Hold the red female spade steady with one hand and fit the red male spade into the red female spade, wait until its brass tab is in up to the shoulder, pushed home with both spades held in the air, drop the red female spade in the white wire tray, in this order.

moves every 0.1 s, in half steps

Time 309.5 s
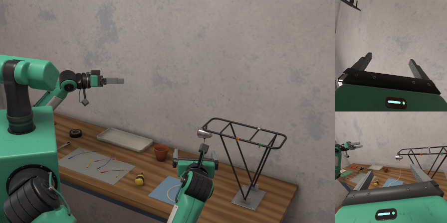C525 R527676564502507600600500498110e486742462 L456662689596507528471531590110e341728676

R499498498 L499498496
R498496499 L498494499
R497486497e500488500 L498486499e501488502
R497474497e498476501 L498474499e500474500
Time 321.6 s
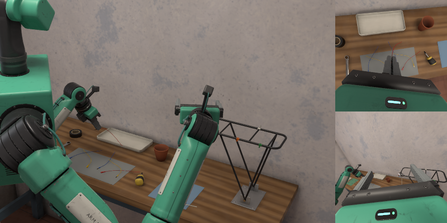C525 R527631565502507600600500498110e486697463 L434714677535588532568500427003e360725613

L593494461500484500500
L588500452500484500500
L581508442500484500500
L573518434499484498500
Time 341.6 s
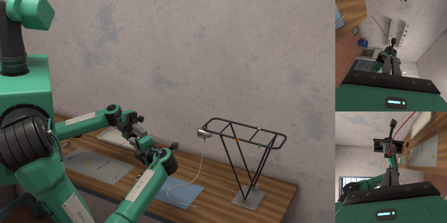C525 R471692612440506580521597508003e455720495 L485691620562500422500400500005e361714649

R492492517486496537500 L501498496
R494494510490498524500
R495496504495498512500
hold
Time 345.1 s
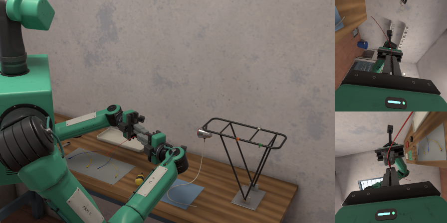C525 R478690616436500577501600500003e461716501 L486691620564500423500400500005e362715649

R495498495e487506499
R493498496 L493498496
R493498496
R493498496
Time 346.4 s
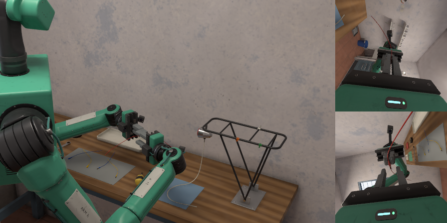C525 R477690616438500578500600500030e459717500 L485691620562500422500400500005e362714649

R509498481
R523498464 L498498499502500499500
R540498443 L493500506510498499500
R551498432 L486502518520496498500
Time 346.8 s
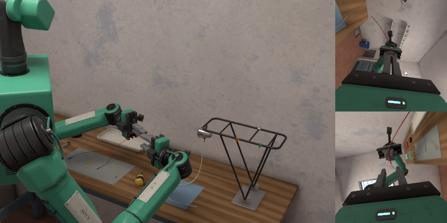C525 R484690607438500578500600500030e461717496 L485691621563504423500400495005e361714650

R543496440 L478508539531496498500
R530496458 L472514562540494495500
R513498480e503500495 L464520587546496495500
L463524604551498496500
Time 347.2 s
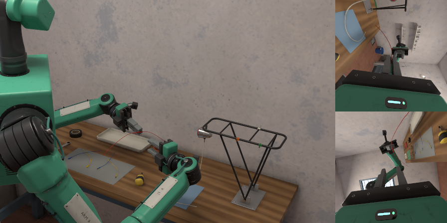C525 R489690600438501578501600500030e464716490 L480694633566520428497405470005e354707658

L463528612549500499500
L465532614546500500500
L465536614544502500500
L467538613544504500500
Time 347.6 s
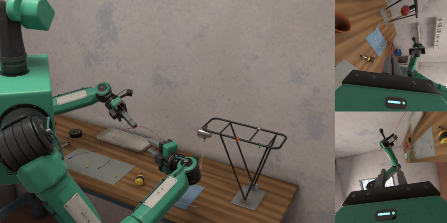C525 R489690600438500578501600500030e463716491 L473701658566542438495420440005e348697667

L467540613542504501500
L469546613540506501500
L469552611540506503500
L472554608541508505500
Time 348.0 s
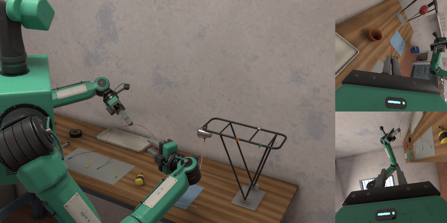C525 R489690600437500578501600500030e463716491 L466712685563561452492444418005e346691673

L472562606541510505500
L472568601541510505500
L475578594541512507500
L477584588543514511500
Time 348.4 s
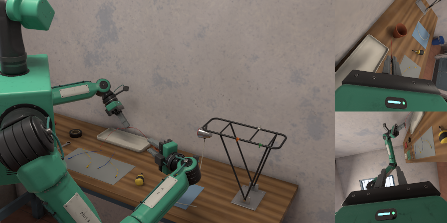C525 R489690600438501578501600500030e463716491 L461727706556576466485469406005e348686677

L479596574545514512500
L484604561543516513500
L488594539536514511500
L493572521527510509500
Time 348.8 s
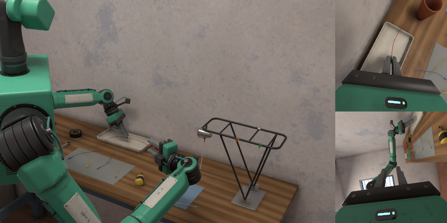C525 R489690600438501578501600500030e463716491 L458745718548586482477492403005e352686679

L495546504518506505500
L498522499509504504500
L499508496
hold
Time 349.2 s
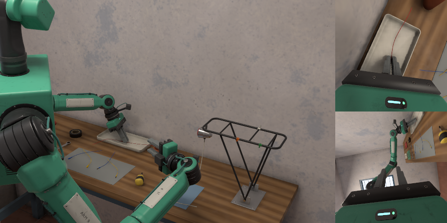C525 R489690600437500578501600500030e463716490 L458752719545589488474500403005e353687679

hold
hold
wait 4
L499498496502500499525
hold
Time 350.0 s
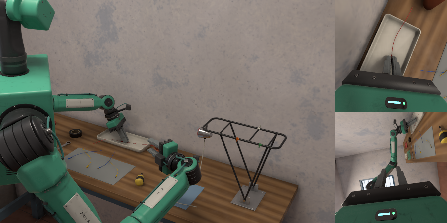C525 R489690600437500578501600500030e463716491 L458752719545589488474500403015e353687679

hold
hold
L498488501
L496470501
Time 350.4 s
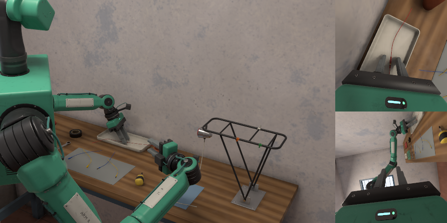C525 R489690600437500578501600500030e463716491 L458751719545589488474500403030e353687679

L488450501
L480436502
L473426506
L467422507
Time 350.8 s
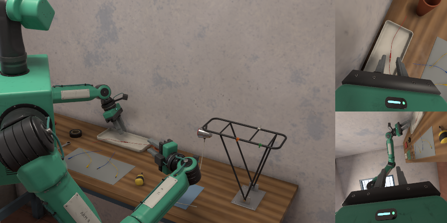C525 R489690600437500578501600500030e463716491 L453737720545589489474501403030e348681681

L467424507
L469434507
L474446505
L480458503
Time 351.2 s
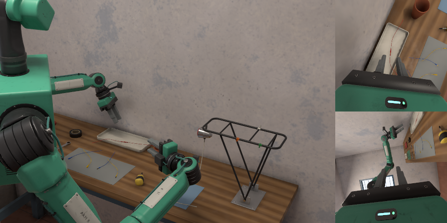C525 R489690600437500578501600500030e463716491 L448725721545588488474501403030e342676682

L486470502
hold
hold
hold
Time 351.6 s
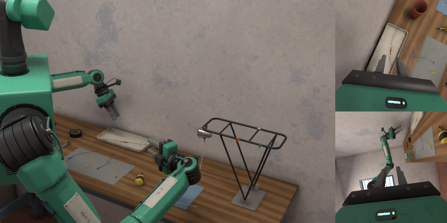C525 R489690600437500578501600500030e463716491 L447722722545588488474500403030e340675682

hold
hold
hold
hold
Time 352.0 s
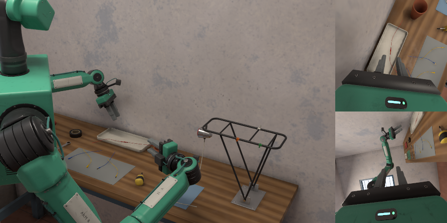C525 R489690600437500578501600500030e463716491 L447722722545589488474500403030e340675682

hold
hold
hold
hold
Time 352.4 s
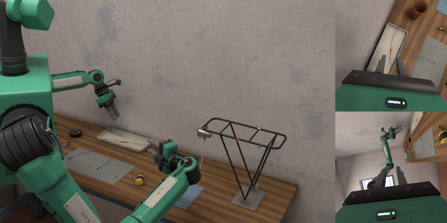C525 R489690600437500578501600500030e463716491 L447722722545589488474500403030e340675682

hold
hold
hold
hold
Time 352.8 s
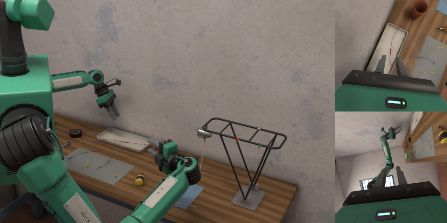C525 R489690600437500578501600500030e463716491 L447722722545589488474500403030e340675682

done
